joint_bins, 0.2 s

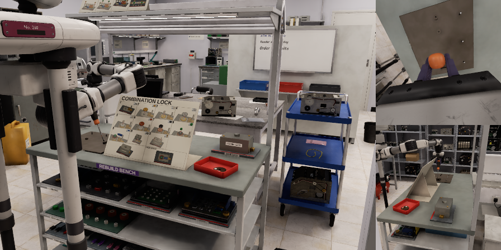R joints 19 105 -90 89 108 -82 -20, 740 277 170, 1 15 -99, 100 -2 1, 32. Torso joints 661. Base. Camera -527 -799 514, 89 38 -25, 40 -92 1

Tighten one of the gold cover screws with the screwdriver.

130 134 126 128 130 115 126 62 128 128 128 128
